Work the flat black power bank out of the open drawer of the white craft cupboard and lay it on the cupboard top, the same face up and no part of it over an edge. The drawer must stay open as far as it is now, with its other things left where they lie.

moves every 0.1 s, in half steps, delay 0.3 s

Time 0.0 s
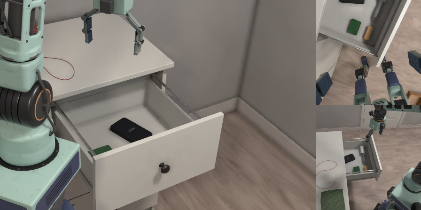C536 R481677566500600501594500465138e445573493

hold
R502512506500496500500
R505532516502490502496
R510558529504482502500
R515580541504476502494
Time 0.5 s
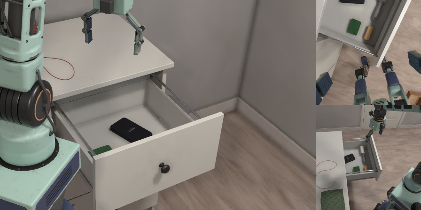C536 R481678566500600501594500467138e445573494

R517592547506472502500
R517596549506470504497
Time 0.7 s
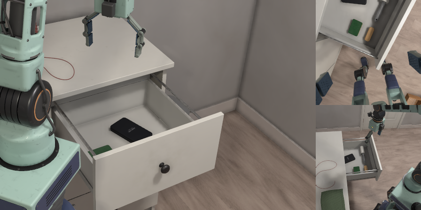C536 R482682568499600502596501470135e445574495

R517596547508470501500
R517596549508470501497
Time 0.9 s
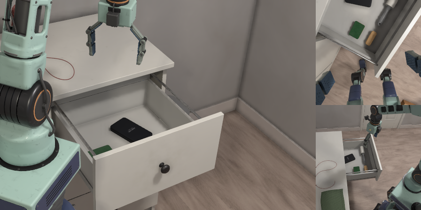C536 R484694574498600503599503483131e450578506

R517596549508470501500
R517598551510470501500
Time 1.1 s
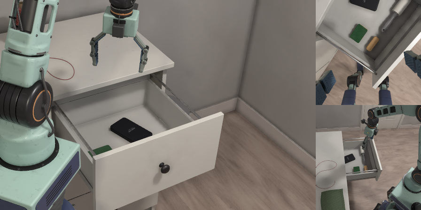C536 R486705580496600505600504495128e455582515

R517598551510470499500
R517596549510472499495
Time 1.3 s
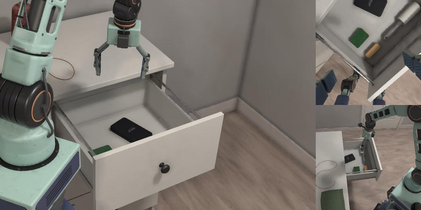C536 R487715585494600507600505506125e460588522

R515596549510472499500
R517596549510470499497
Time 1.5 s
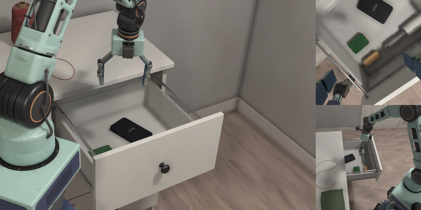C536 R489726591493599509598505518125e466595529

R517596549510470499500
R517594549510472499497
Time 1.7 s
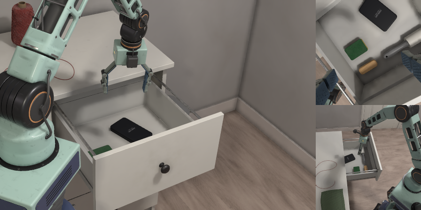C536 R491737596492599511596505528120e472603535

R517598551510470499500
R517598551510470497500
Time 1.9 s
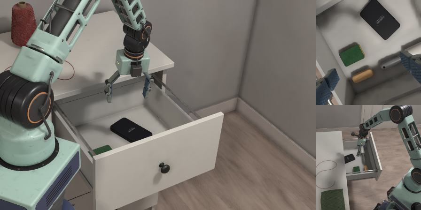C536 R493747601490599513592504539117e477612539

R517598549510470497500
R515598549512470497495
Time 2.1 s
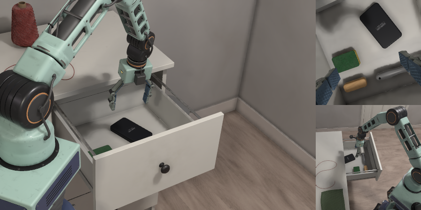C536 R494758607488598515587503550114e482623543

R517596549512472497500
R517592549512472497500
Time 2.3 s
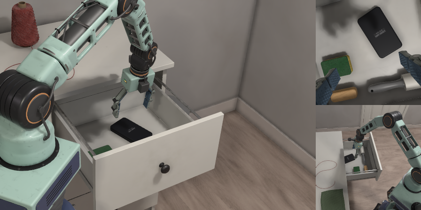C536 R496769612487598516580500559114e486634546

R515578541510476497500
R512560531508484497500
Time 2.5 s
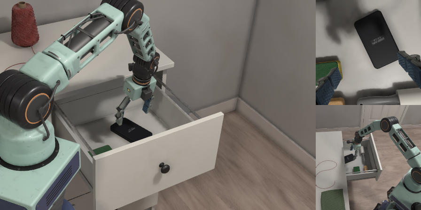C536 R498779618486597519574498568109e489647548

R507534520506490498500
hold
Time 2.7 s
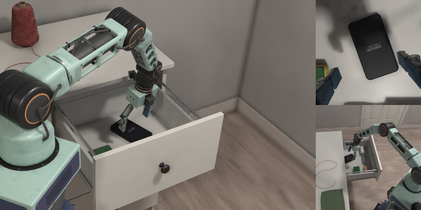C536 R499788622484597520567495574109e490659549

hold
hold
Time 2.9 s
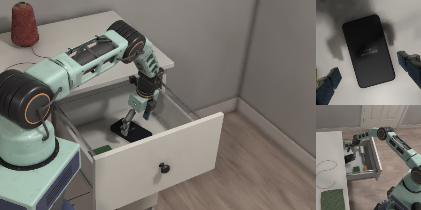C536 R500793624484596521563494577109e490666549

R498502500
R494510506
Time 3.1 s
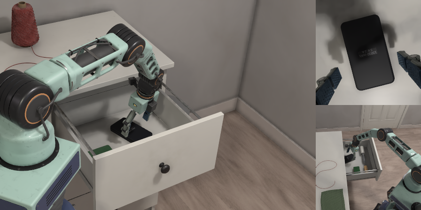C536 R500793625484596522563493577109e490666549

R491520513500502500497
R489528515
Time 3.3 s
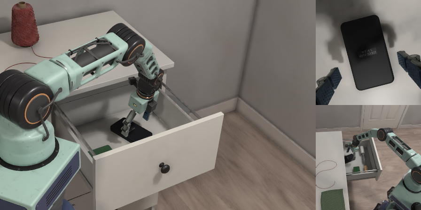C536 R500793625484596522563493577109e490666549

R489532515498502500493
R491530513498500502500
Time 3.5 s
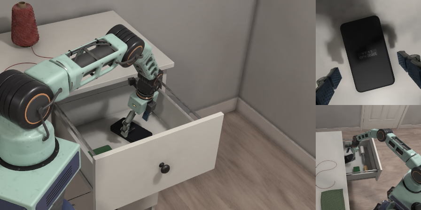C536 R499794626484596522563493577109e489667549

R493524509
R498512504
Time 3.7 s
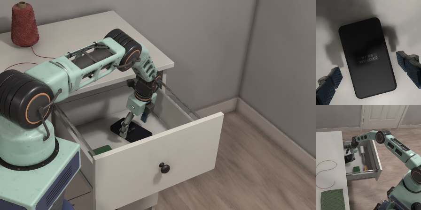C536 R498798628484596521564494576102e486673550

hold
R500500500
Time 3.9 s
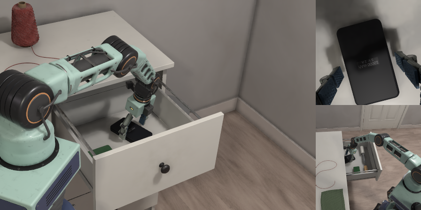C536 R497801628483596521564495577102e485678551

R500500500500500500460
R500500500500500500460
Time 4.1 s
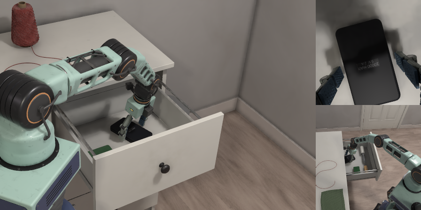C536 R497802629483596521564494577102e484679551

R500500500500500500460
R500500500500500500460
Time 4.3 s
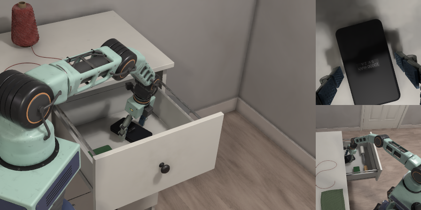C536 R497802629483596521564494577101e484679551

R500500500500500500490
R500500500500500500490
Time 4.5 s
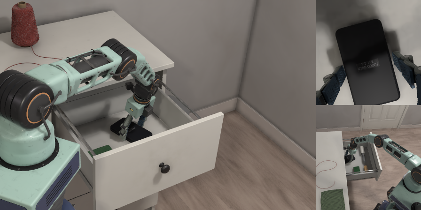C536 R497802629483596521564494577087e484679551

R500500500500500500490
hold
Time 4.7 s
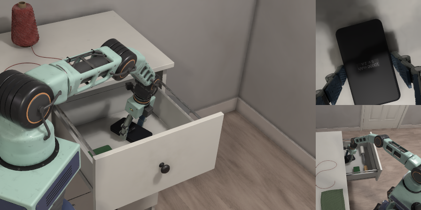C536 R497802629483596521564494577087e484679551

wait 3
R504484494
R509466485
R519444477
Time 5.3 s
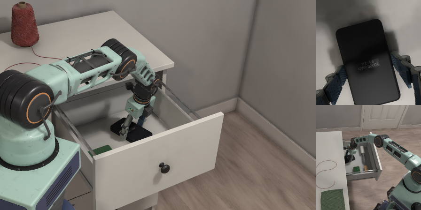C536 R497802629483596521564494577086e484679551

R520436471
R518444473
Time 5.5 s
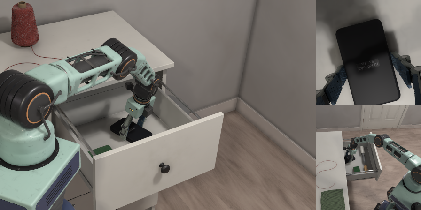C536 R497800628484596521564494577086e487673550

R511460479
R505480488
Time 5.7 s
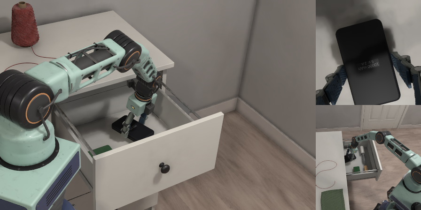C536 R499796626484596521564494577086e488669550

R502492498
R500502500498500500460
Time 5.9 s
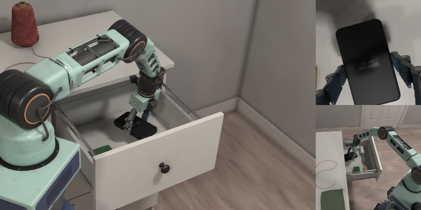C536 R501788622484596521564494577086e492659547

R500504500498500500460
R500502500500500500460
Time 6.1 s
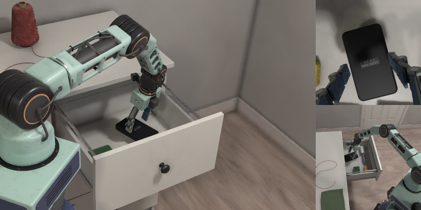C536 R502786621484596521564494577076e492658547

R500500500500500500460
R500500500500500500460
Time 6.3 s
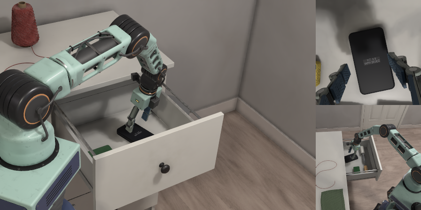C536 R502786621483596520564495577069e492659547

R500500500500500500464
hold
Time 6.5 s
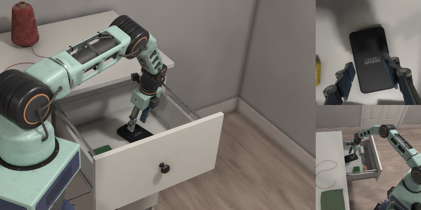C536 R502787621483596521564495577043e492659547

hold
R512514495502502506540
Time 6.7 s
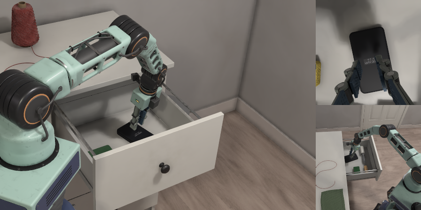C536 R502787621484596520564495577015e492659547

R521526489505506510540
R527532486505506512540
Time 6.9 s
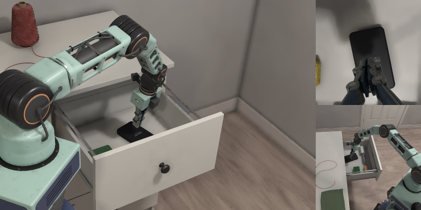C536 R502787621483596520564495577000e492659547

R521526489505506512540
R514518493503504508540
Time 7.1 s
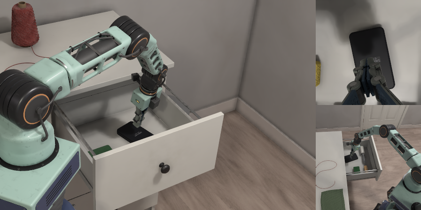C536 R504789621481596521565496576003e495663545

R506506498500500502540
R500500500500500498540
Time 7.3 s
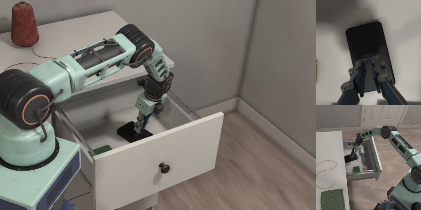C536 R506792619477595523567497574027e498668542

R500498500500500498540
R500500500500500500531
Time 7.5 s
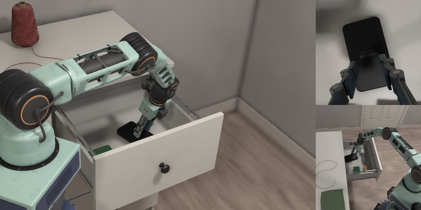C536 R507793619475594524568499574056e498669542

hold
hold
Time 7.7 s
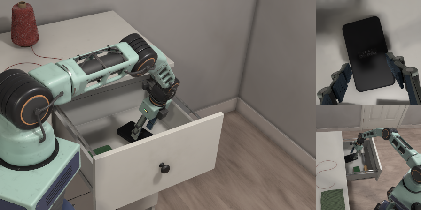C536 R508793619476594524568498574085e498669542

R494510506
R489522513
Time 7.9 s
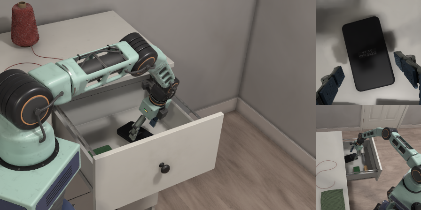C536 R507793619476594524568498574109e498669542

R485532515
R487534515498500502494
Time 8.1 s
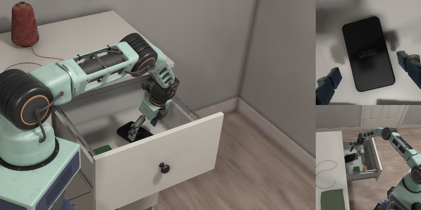C536 R507793619476594524568498574108e498670542

R491530513
R493524509
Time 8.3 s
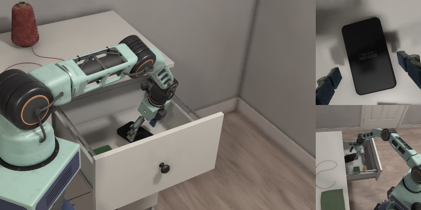C536 R506796620476594524568499574108e496674543

R496514504
hold
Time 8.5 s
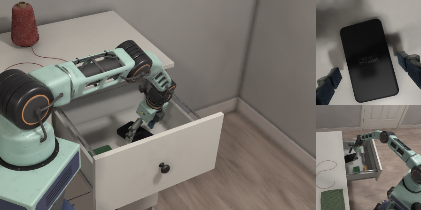C536 R504800622475594523567500574107e493680544

hold
R500500500500500500460
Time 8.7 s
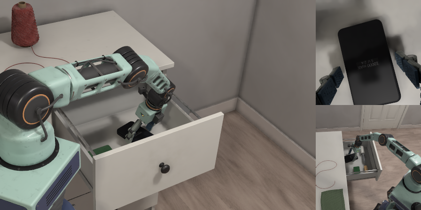C536 R504802622475594523568500574102e492682544

R500500500500500500460
R500500500500500500460
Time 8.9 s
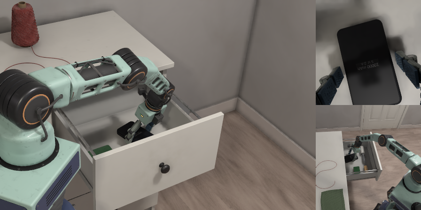C536 R504802623475594523568500574102e492682544

R500500500500500500460
R500500500500500500490
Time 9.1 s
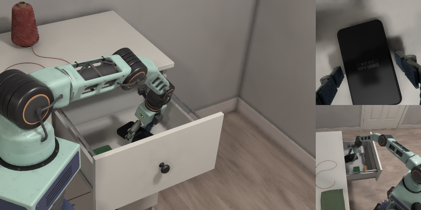C536 R504802623475594523568500574091e492682544

R500500500500500500490
R500500500500500500490
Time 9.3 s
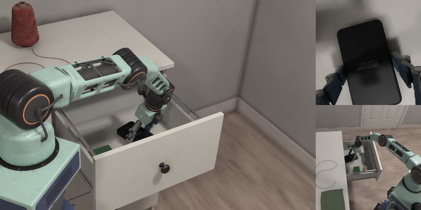C536 R504802623475594523568500574086e492682544

hold
hold
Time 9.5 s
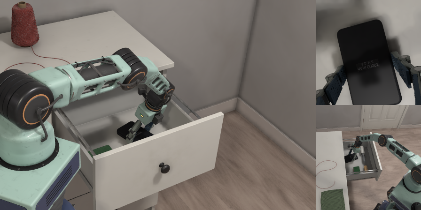C536 R504802623475594523568500574086e492682544

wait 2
R502484496
R504466494
R507446491
R509438487
R509444487
